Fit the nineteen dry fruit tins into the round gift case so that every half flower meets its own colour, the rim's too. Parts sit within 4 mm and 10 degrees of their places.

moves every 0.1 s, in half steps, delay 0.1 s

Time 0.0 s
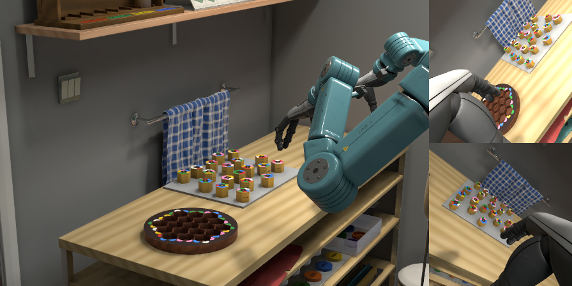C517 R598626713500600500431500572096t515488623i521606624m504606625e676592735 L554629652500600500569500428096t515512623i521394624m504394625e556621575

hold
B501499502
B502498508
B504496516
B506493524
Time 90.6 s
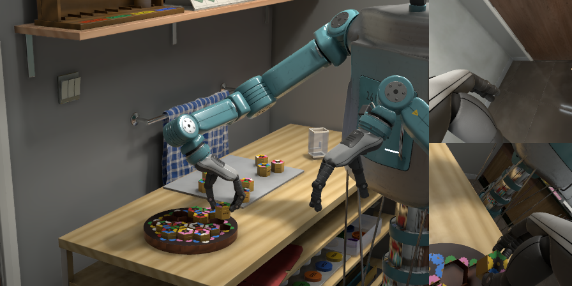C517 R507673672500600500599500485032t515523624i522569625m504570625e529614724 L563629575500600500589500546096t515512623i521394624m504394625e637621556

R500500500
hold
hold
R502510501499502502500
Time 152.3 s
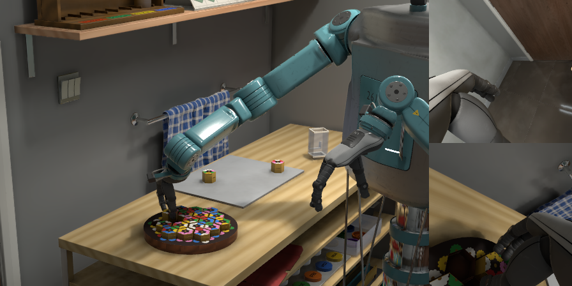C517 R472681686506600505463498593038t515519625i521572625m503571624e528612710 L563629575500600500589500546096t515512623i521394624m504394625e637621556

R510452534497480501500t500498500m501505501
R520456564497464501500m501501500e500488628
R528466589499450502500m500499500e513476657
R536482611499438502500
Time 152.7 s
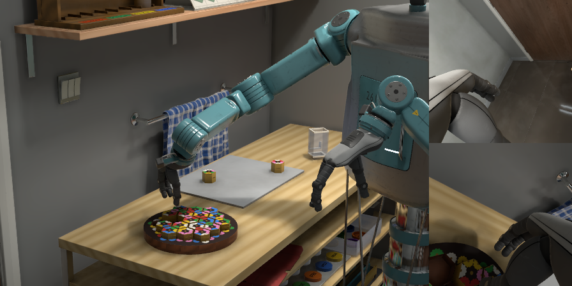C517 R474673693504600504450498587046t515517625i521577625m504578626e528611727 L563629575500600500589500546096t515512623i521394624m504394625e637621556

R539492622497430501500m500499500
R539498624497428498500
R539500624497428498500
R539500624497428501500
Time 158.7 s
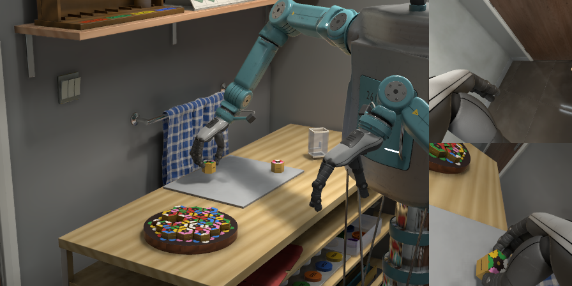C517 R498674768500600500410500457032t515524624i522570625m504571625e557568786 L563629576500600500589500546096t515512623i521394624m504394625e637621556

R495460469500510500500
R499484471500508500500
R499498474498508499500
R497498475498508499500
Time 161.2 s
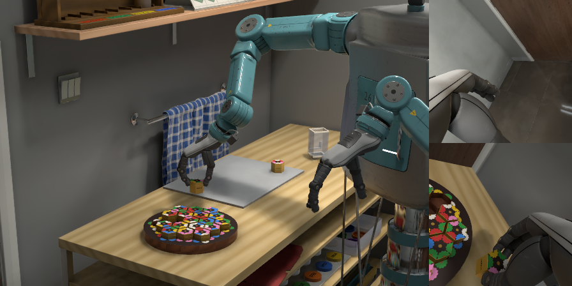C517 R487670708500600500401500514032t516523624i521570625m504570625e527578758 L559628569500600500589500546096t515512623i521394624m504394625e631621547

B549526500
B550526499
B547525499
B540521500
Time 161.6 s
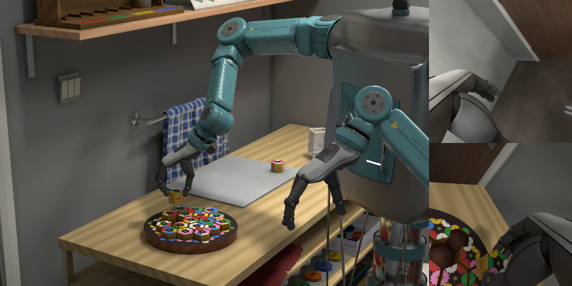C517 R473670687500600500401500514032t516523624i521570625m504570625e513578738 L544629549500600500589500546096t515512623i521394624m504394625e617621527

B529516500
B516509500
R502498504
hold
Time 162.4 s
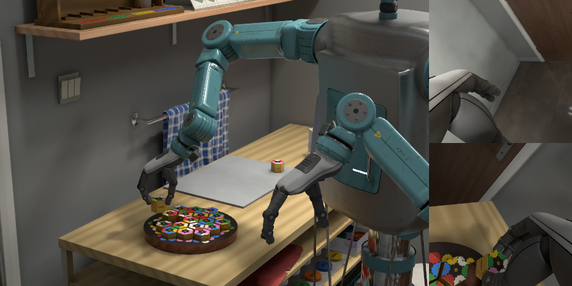C517 R466670677500600500401500514032t516523624i521570625m504570625e507578730 L537629539500600500589500546096t515512623i521394624m504394625e612621519

hold
hold
hold
hold
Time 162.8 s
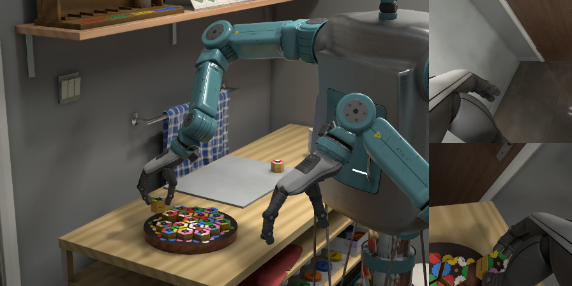C517 R466670677500600500401500514032t515523624i521570625m504570625e507578730 L537629539500600500589500546096t515512623i521394624m504394625e612621519

R500514500501500498500
R500528500
R500538500501500498500
R500542500
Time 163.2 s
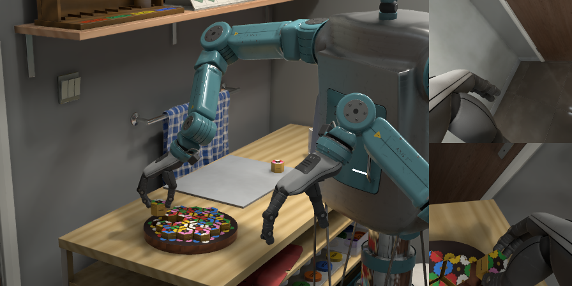C517 R466674677501600500401501514032t515523624i521570625m504570625e506580728 L537629538500600500589500546096t515512623i521394624m504394625e612621519

R500542500
R500538500t501514496i499491498m500495498
R500526500t500505499i500497499m500498499
R500514500t500499500i500501500m500501500
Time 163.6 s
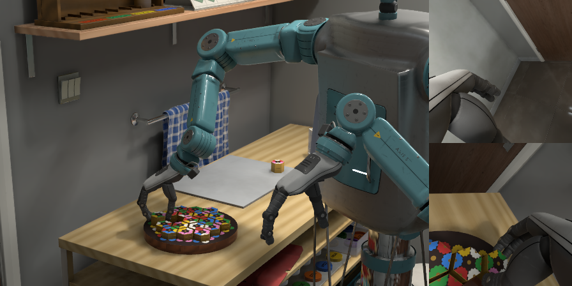C517 R466683677501600501401501514032t515523624i521570625m504571625e504584724 L537629538500600500589500546096t515512623i521394624m504394625e612621519

Rt500499500
R502500501t500499500i500502500m500502500
R502486501t500498500i500503500m500503500
R502470504t500495500i500506500m500506500
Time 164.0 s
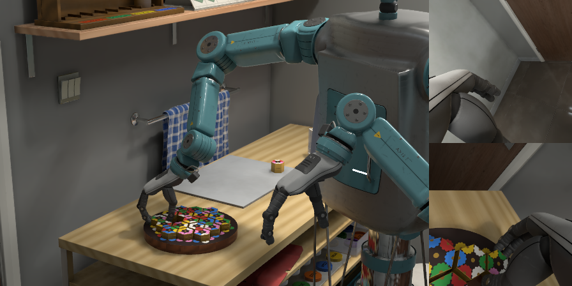C517 R466683677501600501401501514037t515521624i521572625m504573625e504584725 L537629538500600500589500546096t515512623i521394624m504394625e612621519

R509454512500498500500m500504500
R521448527502494501500t500497500i500502500
R541454553503490499500
R556466574501488498500
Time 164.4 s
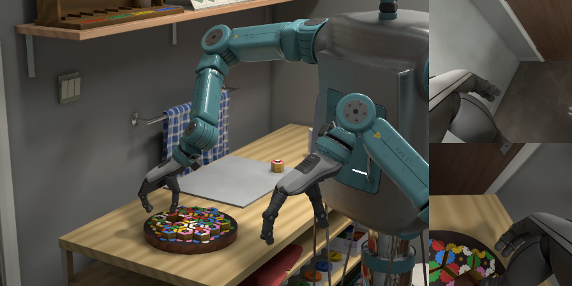C517 R468675680501600501401501512045t515517624i521577625m504577625e508580731 L537629538500600500589500546096t515512623i521394624m504394625e612621519

R568482592500486500500
R576494602502484501500
R581498605502482501500
R581500605502482501500
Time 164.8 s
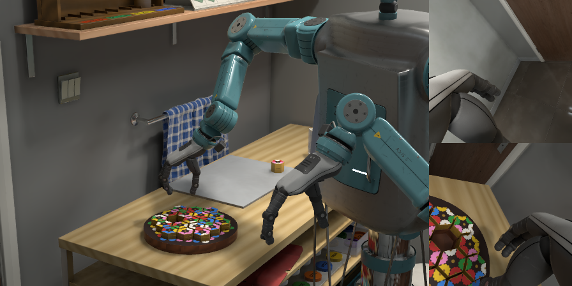C517 R484670701500600503400500500045t515517624i521577625m504577625e535572751 L537629539500600500589500546096t515512623i521394624m504394625e612621519

R580502607502482501500
R578500608502482501500
R578500608503482499500
R580500607503482499500
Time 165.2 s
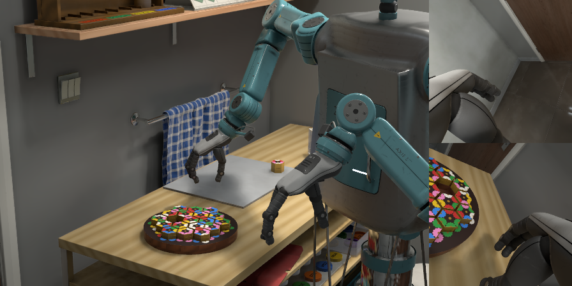C517 R499670721499600504401499488045t515517624i521577625m504577625e553565756 L537629538500600500589500546096t515512623i521394624m504394625e612621519

R581500605502484501500
R581500605502484501500
R581502605502482501500
R581502605502482501500e613544463
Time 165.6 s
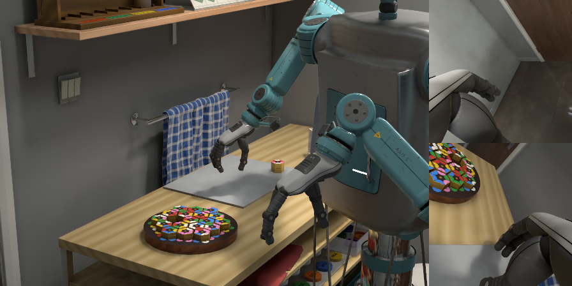C517 R518670746497600505403499474045t515517624i521577625m504577625e589567753 L537629539500600500589500546096t515512623i521394624m504394625e612621519

R584502605501482498500e565528474
R581500605500482500500e520508491
R577500605502482501500e500510500
R577500605503482502500e497526501
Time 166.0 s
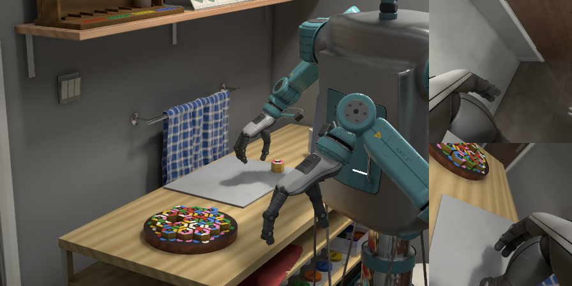C517 R534670766496600505407499463045t515517624i521577625m504577625e597571749 L537629538500600500589500546096t515512623i521394624m504394625e611621519

R573508596502484501500
R565516586502486501500
R546524563503490499500
R529528541501494498500
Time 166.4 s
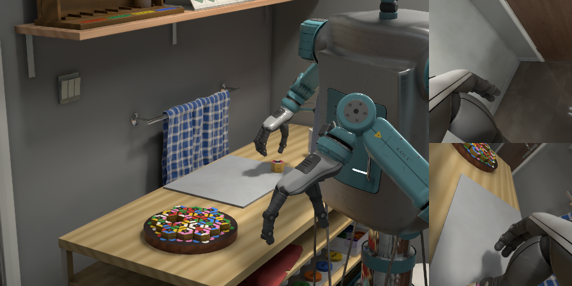C517 R549672786493600506412497452045t515517624i521577625m504577625e595580749 L537629538500600500589500546096t515512623i521394624m504394625e612621519

R515520521
hold
hold
hold
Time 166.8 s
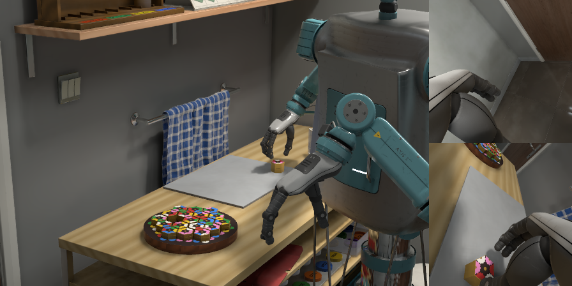C517 R553676792494600506414497450045t515517624i521577625m504577625e590587750 L537629539500600500589500546096t515512623i521394624m504394625e612621519

R500512500
R498524499t500502500i500498500m500498500
R498530499t501505500m500499500
R500530500t500503500m500498500
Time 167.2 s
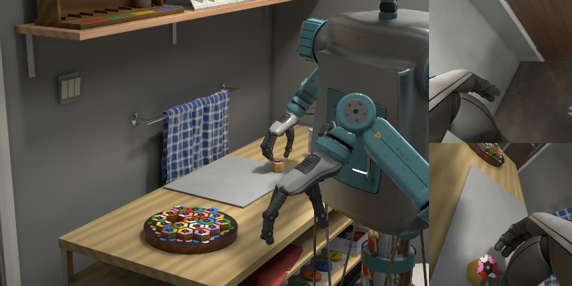C517 R553679791494600506413498450044t515517624i521576625m504576625e589590750 L537629539500600500589500546096t515512623i521394624m504394625e612621519

R500522500t500505500i500496500m500495500
R499514502t500505500
Ri500496500m500495500
Rt500499500i500499500m501500500
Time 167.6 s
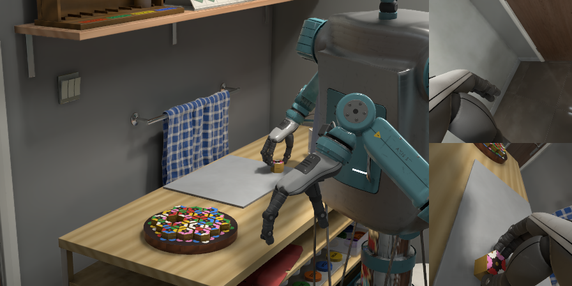C517 R553683792494600506413498450035t515522625i521572625m504572625e586594749 L537629538500600500589500546096t515512623i521394624m504394625e612621519

Rt500504499i500498500m500499500
R501500498t501510498i500495499m500497499
R501490498t501514497i500493499m500496499
R500476500
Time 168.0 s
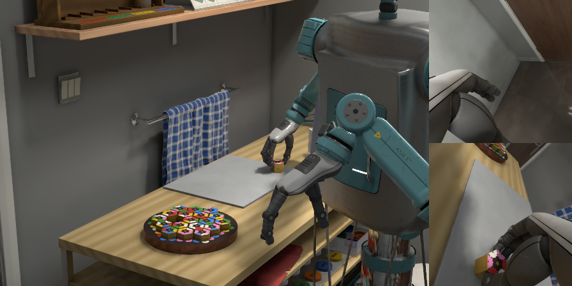C517 R553682791494600506414498450033t515524624i521572625m504572625e587593749 L537629539500600500589500546096t515512623i521394624m504394625e612621519

R500456500t501513497i500492498m500494498
R498440499e534450502
R490436489e538440499 Le498500499
R478444475500504500500e532434498
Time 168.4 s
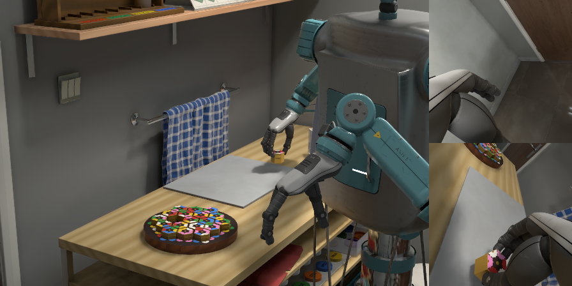C517 R552673791494600506413498450033t515524624i521571625m504571625e591586750 L537629539500600500589500546096t515512623i521394624m504394625e612621519

R457460451500508500500e528432496
R441478432499512502500e516434496
R428490414499516502500
R422498401499518502500
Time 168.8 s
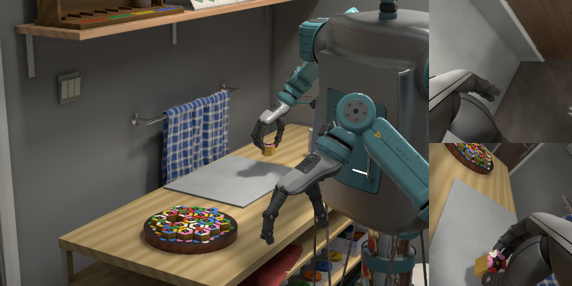C517 R541666777495600507409499458033t515524624i521571625m504571625e597569749 L537629539500600500589500546096t515512623i521394624m504394625e612621519

R419498395499516502500
R420500396500516500500
R423500395500518500500
R423500395499518502500
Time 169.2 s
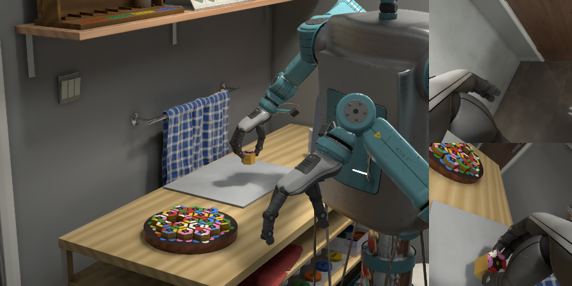C517 R524666755496600508405499470033t515524624i521571625m504571625e590562752 L537629539500600500589500546096t515512623i521394624m504394625e611621519

R426500394499518502500
R429500394499518502500
R429498394500518500500
R430498392502516501500e403528514
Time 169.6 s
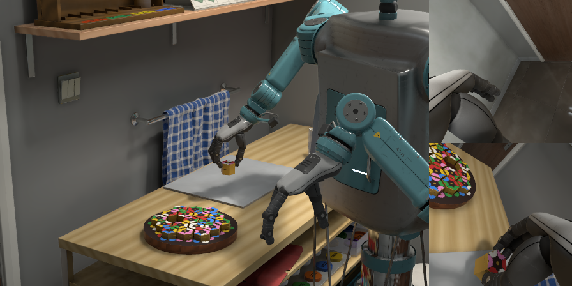C517 R508666733497600508401498483033t515524624i521571625m504571625e575564756 L537629539500600500589500546096t515512623i521394624m504394625e611621519

R432500391502516501500e393538508
R432498391500518500500e369534496
R434498392500518500500e341524476
R435500391502518501500e329524458
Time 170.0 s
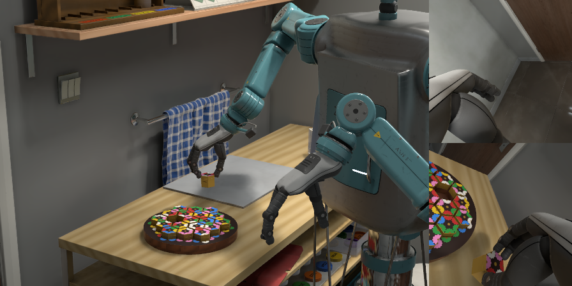C517 R494666710498600509400499495032t515524624i521571625m504571625e547570755 L537629539500600500589500546096t515512623i521394624m504394625e611621519

R438500386500518500500
R441502385500518500500
R446508395501516503500
R454518407499512502500
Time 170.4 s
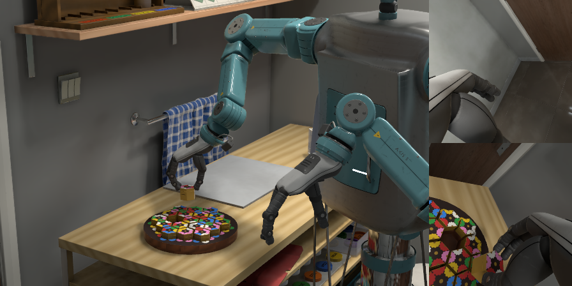C517 R481667686499600509400498509032t515524624i521571625m504571625e517577739 L537629538500600500589500546096t515512623i521394624m504394625e612621519

R467530431500510500500
R479536454500506500500
R490526478
hold
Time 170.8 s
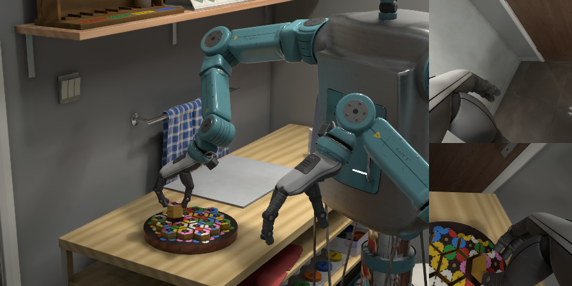C517 R476673676500600509401498514032t515524624i521571625m504571625e507582728 L537629538500600500589500546096t515512623i521394624m504394625e612621519

hold
hold
hold
R503492499512500503500
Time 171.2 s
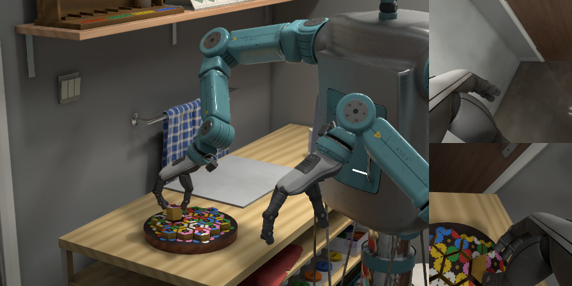C517 R476673675499600509401498513032t515524624i521571625m504571625e506583727 L537629538500600500589500546096t515512623i521394624m504394625e612621519

R503486499523500505500
R502496497517500503500
R501514498
R499526502
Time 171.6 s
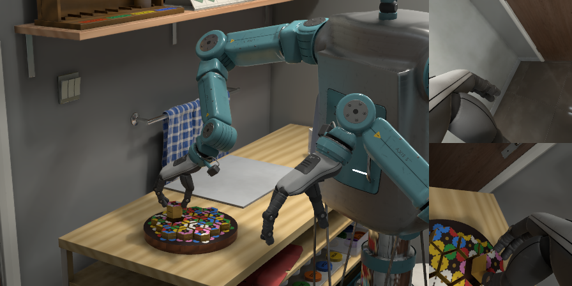C517 R477673676497598519401495513032t515524624i521571625m504571625e503585723 L537629538500600500589500546096t515512623i521394624m504394625e612621519

R500530500
R501526498
R500524500t500509498i499494499m500497499
R500518500t500503500i500498500m500499500
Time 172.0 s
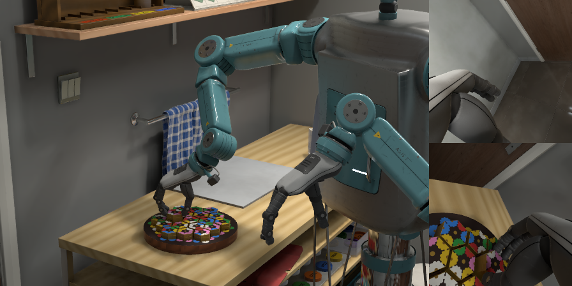C517 R477678675497598519401495513032t515524624i521571625m504571625e503587721 L537629538500600500589500546096t515512623i521394624m504394625e612621519

R500510500t500499500i500501500m500501500
R502506501i500501500m500501500
R502504501t501498500i500502500m500502500
R501492503t501497500i500502500m500502500
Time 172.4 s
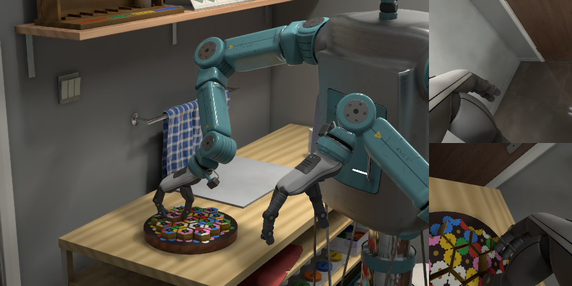C517 R476679675497598519401495513035t514523624i521574625m504573625e503588720 L537629538500600500589500546096t515512623i521394624m504394625e612621519

R499478506t501496500m500502500
R489466522t500491500i500507500m500507500
R479462546t500486500i500513500m500512500
R466446580497500498500t500483500i500517500m500517500
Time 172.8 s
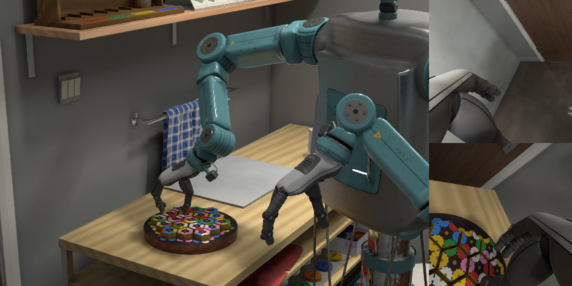C517 R475674679497598519401495513046t515517624i521578625m504577625e504586724 L537629538500600500589500546096t515512623i521394624m504394625e612621519

R457432610494500499500t500482500i500517500m500517500
R460438623493500500500i500510500
R471456625493500500500
R487476614494500499500
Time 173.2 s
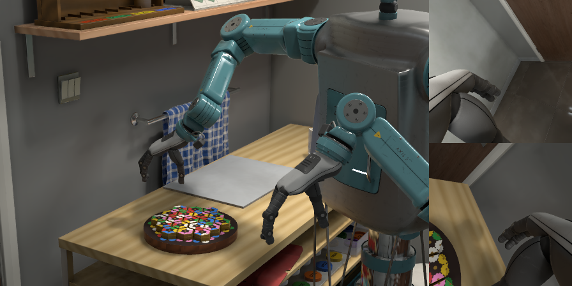C517 R467661705498599514401496513084t515497624i521596625m504596625e525574746 L537629539500600500589500546096t515512623i521394624m504394625e612621519

R504492601494500499500e578482540
R528500582493500500500e575486534
R544500566493500500500e576484529
R564500548491500499500e577482523
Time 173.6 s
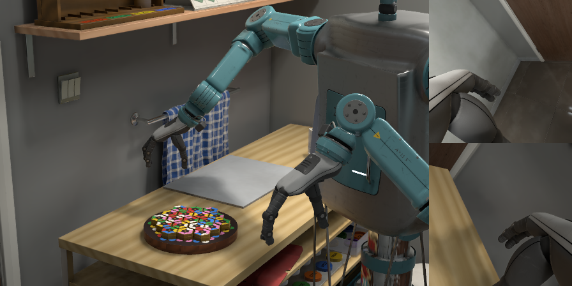C517 R471660723499600509401497513085t515497624i521596625m504596625e542570753 L537629539500600500589500546096t515512623i521394624m504394625e612621519

R585502533492500498500e584480520
R607502516494500499500e596482516
R621500501494500499500e606482510
R628498486494500499500e611488502
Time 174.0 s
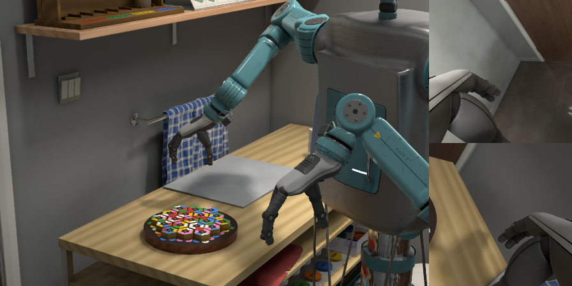C517 R493660727499600504401499513085t515497624i521596625m504596625e562566757 L537629538500600500589500546096t515512623i521394624m504394625e612621519

R623498478494502499500e606488494
R597496479494502499500
R567496482e553486490
R534498490e519486495
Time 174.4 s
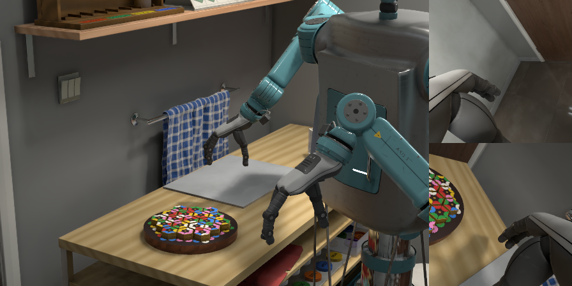C517 R514659722499600500401499514085t515497624i521596625m504596625e581564755 L537629538500600500589500546096t515512623i521394624m504394625e612621519

Re498492499
hold
R499500502
hold
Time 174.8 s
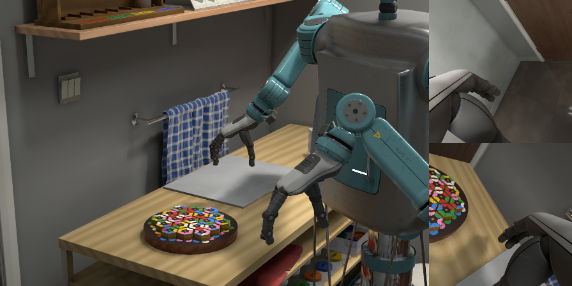C517 R515659722500600500401500514085t515497624i521596625m504596625e581563755 L537629539500600500589500546096t515512623i521394624m504394625e611621519

hold
hold
hold
hold
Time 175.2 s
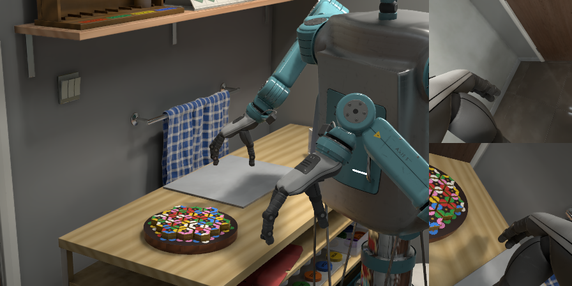C517 R515659722500600500401500514085t515497624i521596625m504596625e581563755 L537629539500600500589500546096t515512623i521394624m504394625e611621519

hold
hold
hold
hold
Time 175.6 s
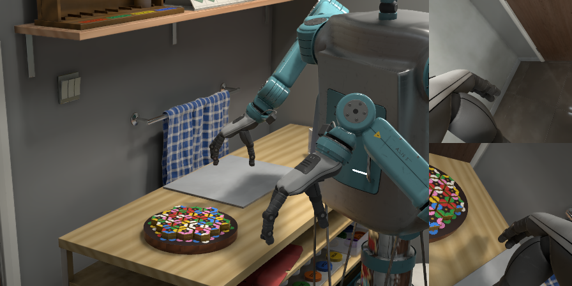C517 R515659722500600500401500514085t515497624i521596625m504596625e581563755 L537629539500600500589500546096t515512623i521394624m504394625e611621519

done
